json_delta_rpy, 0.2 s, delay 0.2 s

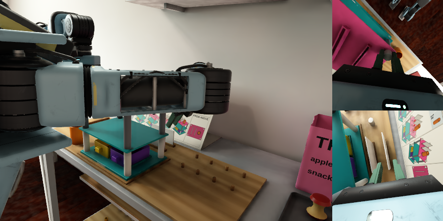R 621 -128 110, 1 49 -87, 100 -1 1, 30. L 353 58 244, -2 -2 -100, -49 87 -1, 21. Base. Camera -61 -621 417, 76 58 -29, 62 -78 5

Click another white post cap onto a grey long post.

{"left": {"position": {"x": 0.7, "y": 0.3, "z": -4.8}, "grip": 0.11}}
